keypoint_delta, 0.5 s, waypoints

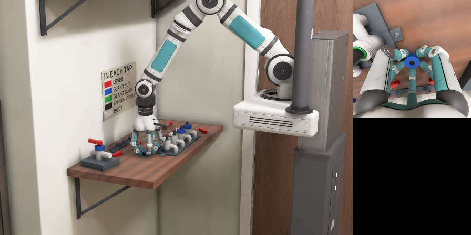R -118 651 1976, 0 100 1, -100 0 4, 38, tips 0 -26 146, 26 -8 146, 16 22 146, -16 22 147, -25 -8 147. Base. Camera 666, 0 25 97, 100 0 0

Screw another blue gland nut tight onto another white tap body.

R500498500479501500520501498t500508498i491503496m494492497r507491496l511503496 B500500500
